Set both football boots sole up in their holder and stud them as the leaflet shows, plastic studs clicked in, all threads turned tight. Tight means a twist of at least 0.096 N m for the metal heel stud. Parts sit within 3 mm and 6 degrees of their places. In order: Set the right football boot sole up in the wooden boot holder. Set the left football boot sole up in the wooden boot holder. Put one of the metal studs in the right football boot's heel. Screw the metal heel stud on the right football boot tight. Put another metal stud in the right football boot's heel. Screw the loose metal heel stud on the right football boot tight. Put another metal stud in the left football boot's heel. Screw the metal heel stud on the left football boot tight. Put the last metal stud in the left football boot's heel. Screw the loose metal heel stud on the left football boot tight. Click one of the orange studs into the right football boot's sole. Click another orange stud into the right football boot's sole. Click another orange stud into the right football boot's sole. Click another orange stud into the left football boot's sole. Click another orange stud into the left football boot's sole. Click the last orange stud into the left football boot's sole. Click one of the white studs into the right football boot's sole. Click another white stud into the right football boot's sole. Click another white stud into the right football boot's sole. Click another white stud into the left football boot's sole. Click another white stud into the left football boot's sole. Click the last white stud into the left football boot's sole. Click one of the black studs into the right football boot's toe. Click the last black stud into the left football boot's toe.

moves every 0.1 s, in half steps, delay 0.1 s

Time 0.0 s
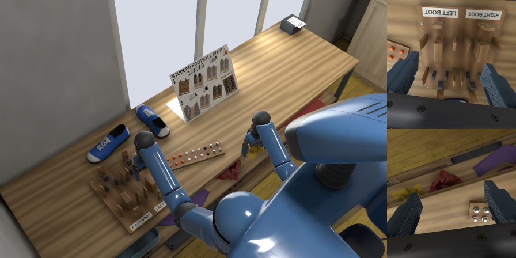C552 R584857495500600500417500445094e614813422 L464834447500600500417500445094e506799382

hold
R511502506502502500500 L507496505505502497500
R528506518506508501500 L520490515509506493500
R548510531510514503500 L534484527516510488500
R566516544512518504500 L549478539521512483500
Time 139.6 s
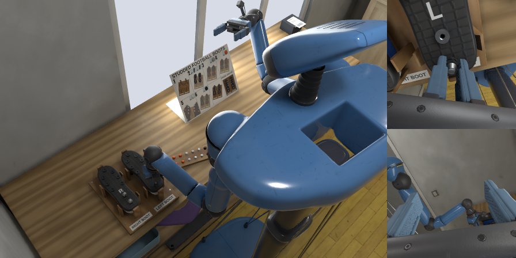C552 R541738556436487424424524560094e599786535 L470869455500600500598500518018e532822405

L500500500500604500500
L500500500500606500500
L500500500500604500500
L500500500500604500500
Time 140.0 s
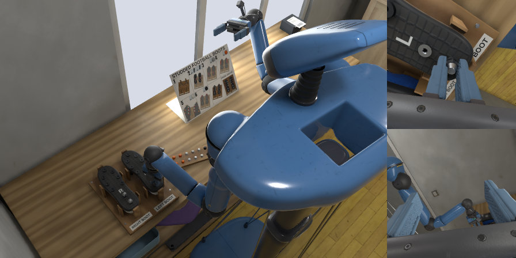C552 R541738556436487424424524560094e599786535 L470869455500600500582500443018e532822405

L500500500500604500500
L500500500500604500500
L500500500500604500500
L500500498500606500500
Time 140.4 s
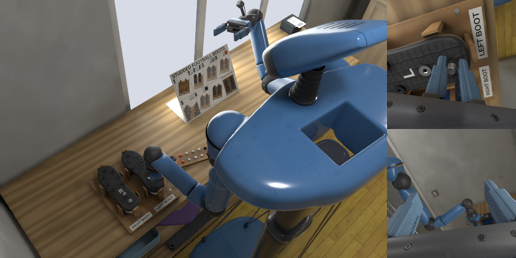C552 R541738556436487424424524560094e599786535 L470869455500600500516500401018e532822406

L500500498500606500500
L500500500500604500500
L500500500500604500500
L500500500500604500500
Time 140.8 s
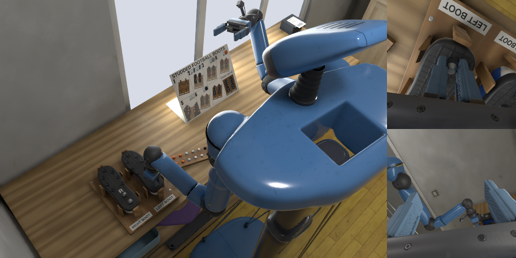C552 R541738556436487424424524560094e599786535 L470869455500600500440500420018e531822406

L500500500500604500500
L500500500500604500500
L500500500500604500500
L500500500500606500500
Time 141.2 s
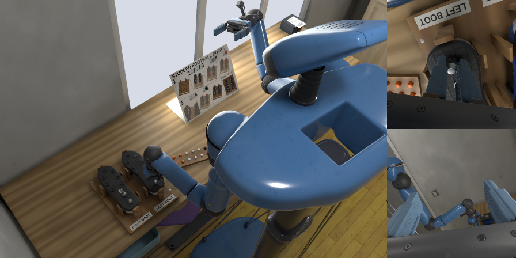C552 R541738556436487424424524560094e599786535 L470869455500600500401500487018e531822406

L500500500500606500500
L500500500500604500500
L500500500502604500500
L500500500502604500500
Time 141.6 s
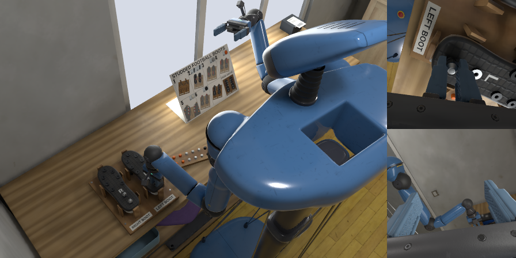C552 R541738556436487424424524560094e599786535 L470869455500600499422500563018e531822406

L500500500500604500500
L500500500500606500500
L500500500500598500500
L500498500500560500500
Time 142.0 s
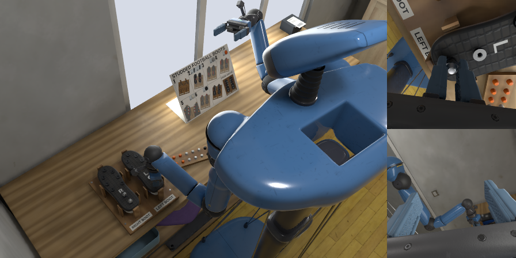C552 R541738556436487424424524560094e599786535 L470869455500600500492500600018e532822406

hold
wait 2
L500500500500500500510
L500500500500500500509
hold
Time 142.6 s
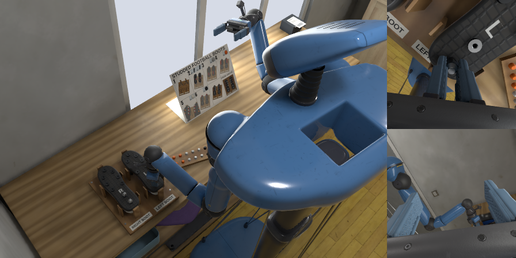C552 R541738556436487424424524560094e599786535 L470869455500600500518500598018e532822406

hold
hold
hold
L500500500500476500500
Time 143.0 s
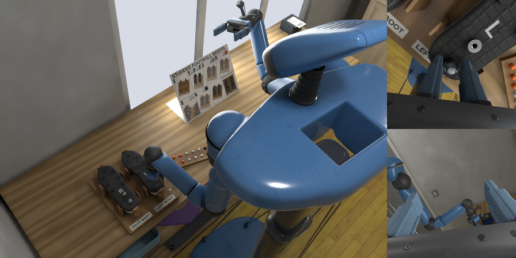C552 R541738556436487424424524560094e599786535 L470869455500600500518500598028e532822406

L500498500500434500500
L500498500500406500500
L500500500500396500500
L500500498500396500500
